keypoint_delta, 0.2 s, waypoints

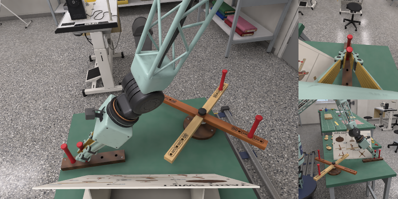R -252 563 354, -65 76 -2, -4 0 100, 12. Camera 623, -4 68 73, 100 5 0

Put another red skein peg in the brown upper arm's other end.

R501486501499500505499500496
